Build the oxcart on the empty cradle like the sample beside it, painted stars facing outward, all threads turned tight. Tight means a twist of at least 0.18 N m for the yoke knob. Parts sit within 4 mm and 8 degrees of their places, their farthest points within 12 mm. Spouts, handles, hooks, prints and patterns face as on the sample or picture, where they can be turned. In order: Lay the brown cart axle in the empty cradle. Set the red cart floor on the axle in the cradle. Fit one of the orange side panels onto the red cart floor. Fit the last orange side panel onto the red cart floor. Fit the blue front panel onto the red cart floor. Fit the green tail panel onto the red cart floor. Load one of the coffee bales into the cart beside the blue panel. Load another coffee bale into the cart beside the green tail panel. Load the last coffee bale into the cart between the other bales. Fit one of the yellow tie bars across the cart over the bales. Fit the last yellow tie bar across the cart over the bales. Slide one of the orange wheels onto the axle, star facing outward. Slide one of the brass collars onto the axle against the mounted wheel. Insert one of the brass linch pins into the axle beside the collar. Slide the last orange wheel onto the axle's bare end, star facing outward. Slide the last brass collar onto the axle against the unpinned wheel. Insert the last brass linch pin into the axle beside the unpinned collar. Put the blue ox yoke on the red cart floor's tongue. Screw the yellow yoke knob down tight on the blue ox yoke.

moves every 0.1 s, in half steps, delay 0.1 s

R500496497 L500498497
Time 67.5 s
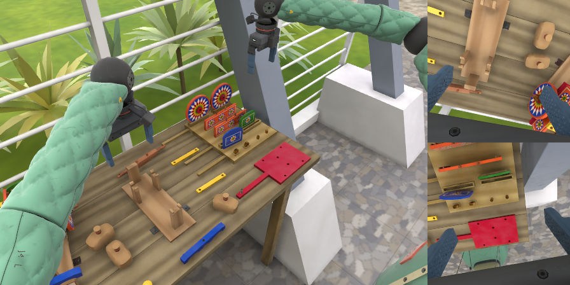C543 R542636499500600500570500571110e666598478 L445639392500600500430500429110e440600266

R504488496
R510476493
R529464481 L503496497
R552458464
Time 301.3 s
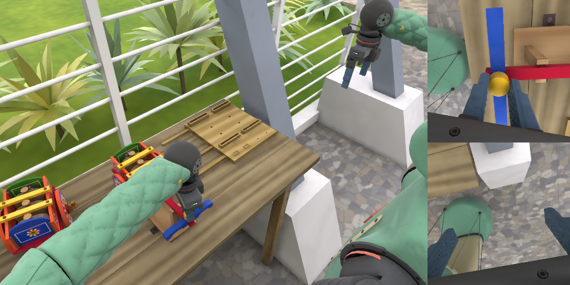C543 R618636475500600500574500568110e734627474 L481681373500600500457500590024e427608260

L500502500501568498500
L498502499501592498500e497506500
L500502497502604501500
L500502497502606501500
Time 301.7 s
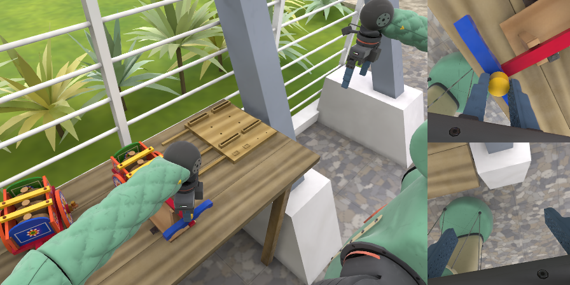C543 R618636475500600500574500568110e734627474 L481681373500600500510500599024e427609260

L501502498501606498500e498508506
L500502497501606498500
L500502497501606498500
L500500497500606500500e496508505
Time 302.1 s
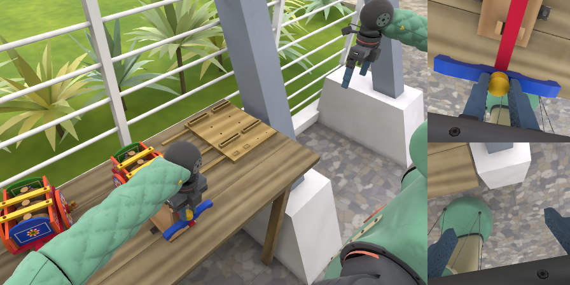C543 R618636475500600500574500568110e734627474 L481681373500600500578500562024e427610260

L500500497501606498500
L500500497501606498500e499506504
L500500497500606500500
L500500497500606500500e498508506
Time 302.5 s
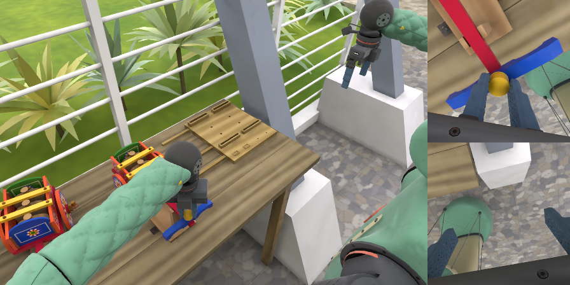C543 R618636475500600500574500568110e734627474 L481681373500600500599500488024e426612260

L500500497501604498500
L498500499500602500500e498506506
L498500499500604500500
L498500499500604500500e498506509
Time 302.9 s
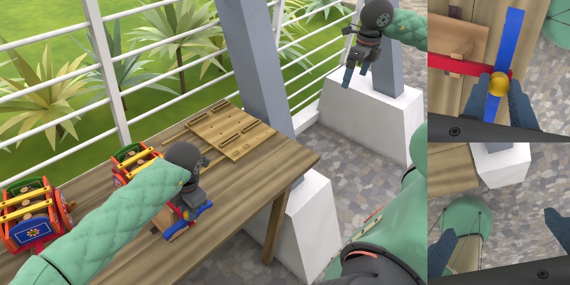C543 R618636475500600500574500568110e734627474 L481682373500600500560500420024e426613260

L498500499500604500500
L498500499500606500500e498506506
L498500499500604500500
L498500499500604500500e498506506
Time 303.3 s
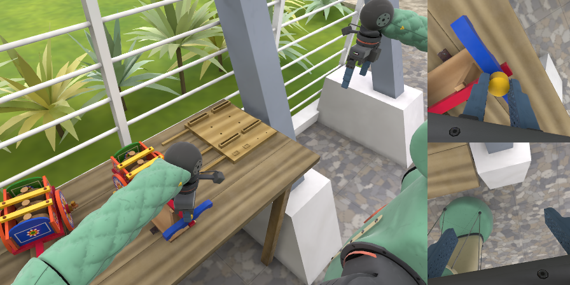C543 R618636475500600500574500568110e734627474 L481682373500600500485500401024e426615260

L498500499500602500500
L498500499500604500500e498506509
L497500500500604500500
L497500500500600500500e498504509
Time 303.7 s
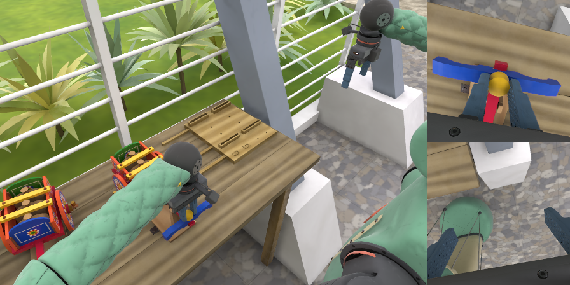C543 R618636475500600500574500568110e734627474 L481682373500600500419500441024e426616260

L497500500500576500500
L499500502502550501500
L499500502502524501500
L498500499502508501500
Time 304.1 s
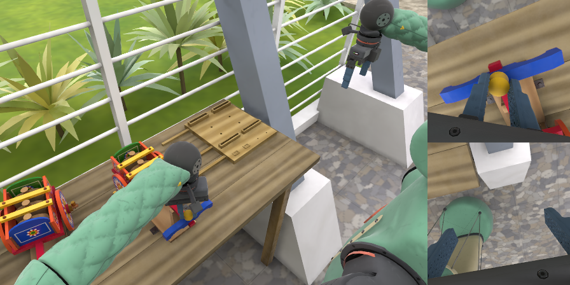C543 R618636475500600500574500568110e734627474 L481682373501600500401500488024e425617260

hold
hold
hold
hold
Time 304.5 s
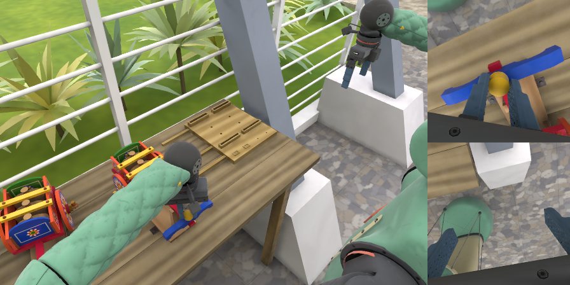C543 R618636475500600500574500568110e734627474 L481682373501600500401500490024e425617260

L499500502502512501500
L499500502502524501500
L498500499502516501500
L498500499502504501500
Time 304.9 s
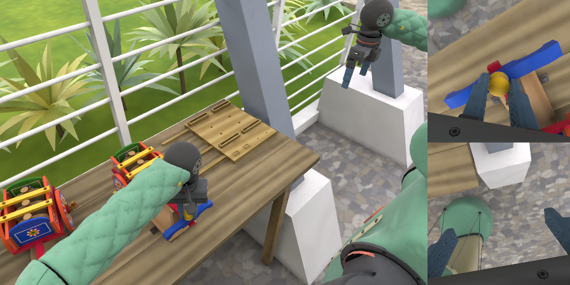C543 R618636475500600500574500568110e734627474 L481682373500600500400500500024e425618260

hold
hold
hold
L498500499502512501500
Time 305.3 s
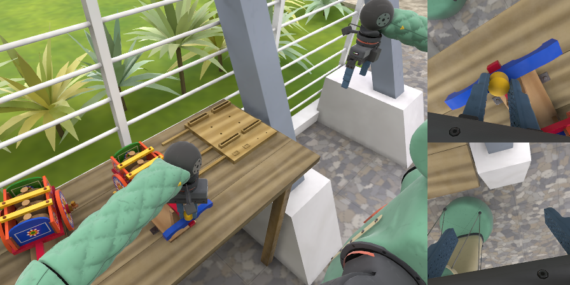C543 R618636475500600500574500568110e734627474 L481682373500600500400500501024e425618260

L498500499502524501500e501494508
L498500499502518501500
hold
hold
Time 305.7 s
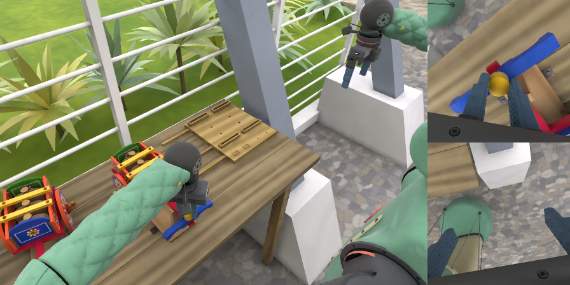C543 R618636475500600500574500568110e734627474 L481682373500600500401500514024e425617260

L498500499502512501500
L498500499502524501500
L500500500502518501500
hold
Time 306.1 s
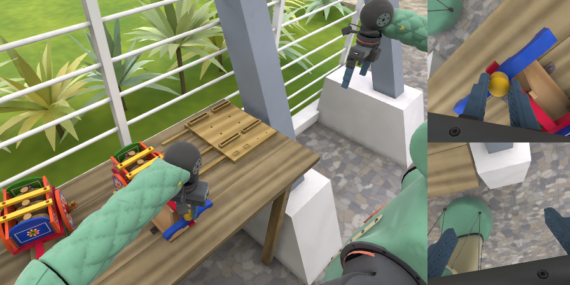C543 R618636475500600500574500568110e734627474 L481682373500600500403500524024e425617260

hold
hold
hold
hold
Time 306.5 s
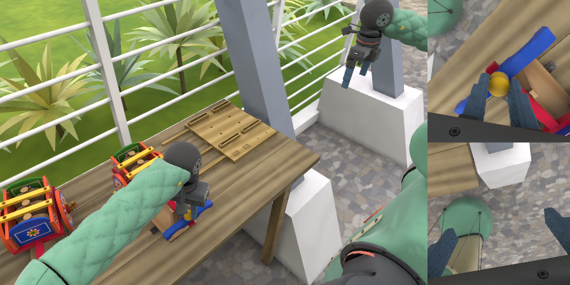C543 R617636475500600500574500568110e734627474 L481682373500600500403500525024e425617260

hold
L498500499502500501514
hold
hold
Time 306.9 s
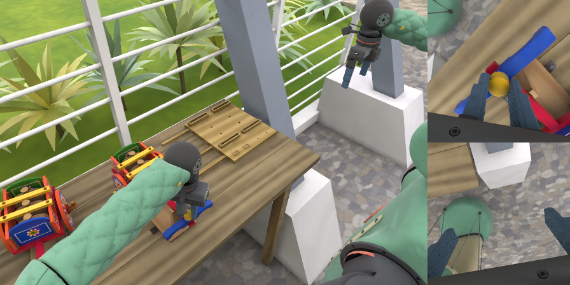C543 R618636475500600500574500568110e734627474 L481682373500600500403500526029e425617260

hold
L501496498500490500500
L501494498500474500500
L500496497500452500500
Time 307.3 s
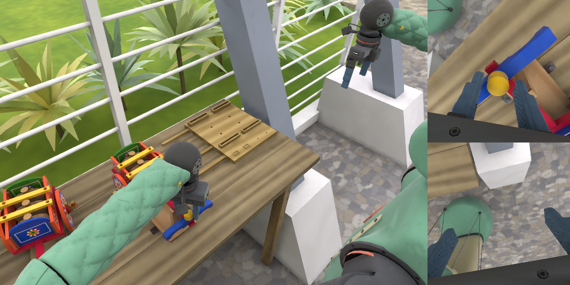C543 R618636475500600500574500568110e734627474 L481682373500600500402500520038e425617260

L500498497500428500500e499496504
L500498497500410500500
L500498497502408501500e500494506
L500498497502406501500
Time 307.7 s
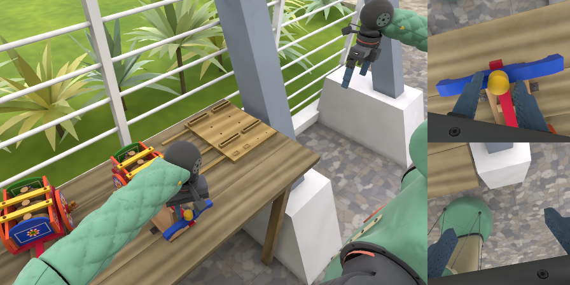C543 R618636475500600500574500568110e734627474 L480682373500600500407500463038e425617260

L500496497501406498500e502492504
L500498497501406498500
L500498497500406500500
L500498497500404500500e499496507
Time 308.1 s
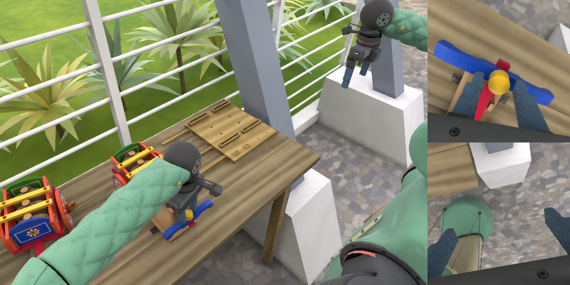C543 R618636475500600500574500568110e734627474 L481681373500600500454500411038e426615260

L500498497500406500500
L500498497500406500500
L500498497500406500500e500492506
L500498497500406500500
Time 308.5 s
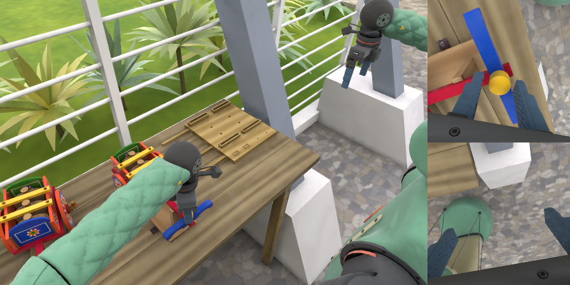C543 R618636475500600500574500568110e734627474 L480681373500600500523500403038e426615260

L501498498502406501500
L501498498500416500500e497496503
L500498497500440500500
L500498497500466500500
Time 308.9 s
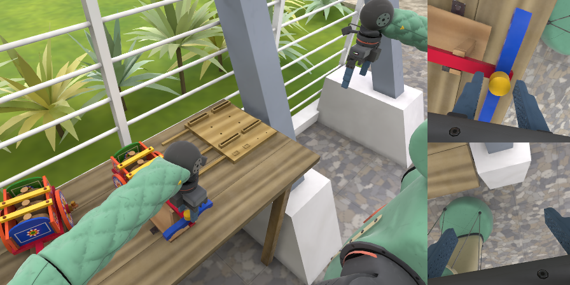C543 R618636475500600500574500568110e734627474 L481681373500600500578500437038e426613260

hold
hold
L500498497502500501462
hold
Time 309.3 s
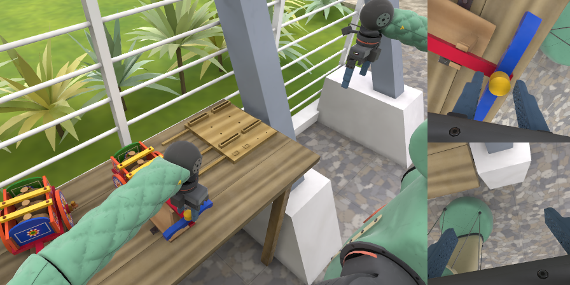C543 R618636475500600500574500568110e734627474 L481681373500600500583500445038e426613260

hold
hold
hold
hold
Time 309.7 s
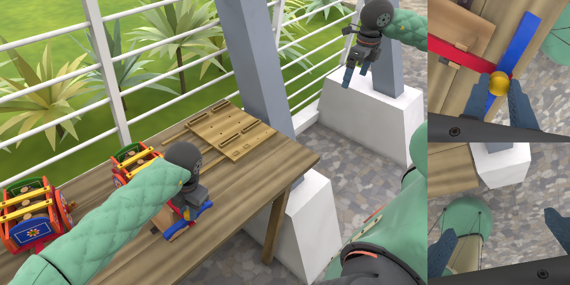C543 R618636475500600500574500568110e734627474 L481681373500600500583500445024e426613260

hold
hold
L498500499500516500500
L498500499500536500500
L498500499500562500500e498502506
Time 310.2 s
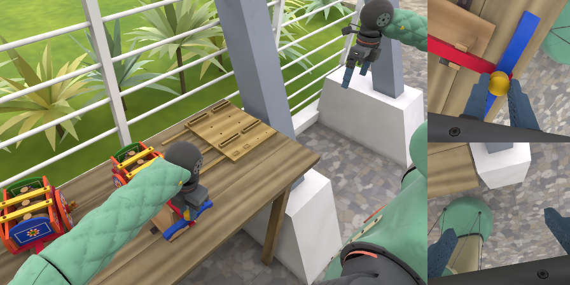C543 R618636475500600500574500568110e734627474 L481681373500600500581500441024e426613260

L498500499500584500500
L498500499500596500500e497502503
L498500499500598500500
L498500499500596500500
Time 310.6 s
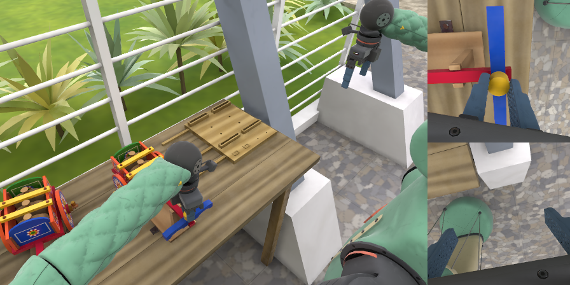C543 R618636475500600500574500568110e734627474 L481682373500600500537500407024e426614260

L498500499500598500500e498508509
L498500499501602498500
L500500500501602498500e497506503
L501500498502598501500
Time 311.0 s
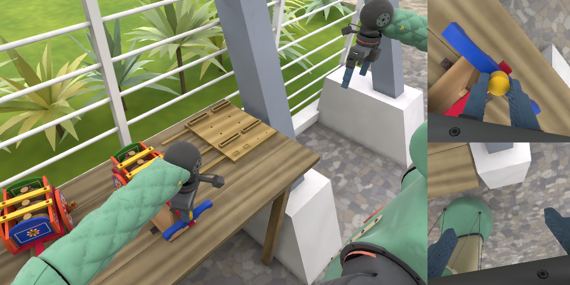C543 R617636475500600500574500568110e734627474 L480682373500600500468500405025e426615260

L501500498502598501500e498504506
L501500498500600500500
L501500498500598500500
L501500498500578500500e498504509
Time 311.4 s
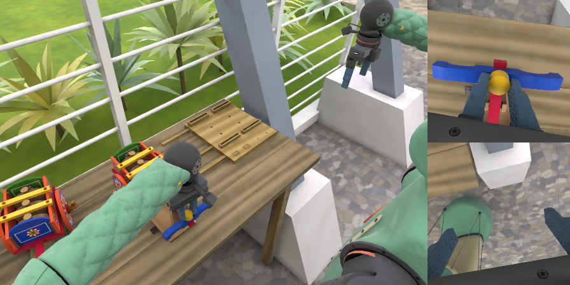C543 R618636475500600500574500568110e734627474 L480682373500600500414500449025e426616260

L500498497500552500500
L501498496500526500500
hold
hold
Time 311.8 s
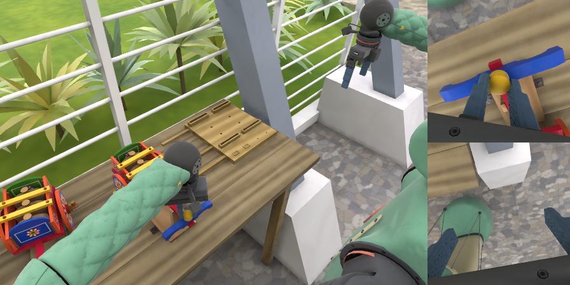C543 R618636475500600500574500568110e734627474 L480682373500600500401500487024e425617260

L501498498500504500514
hold
hold
hold
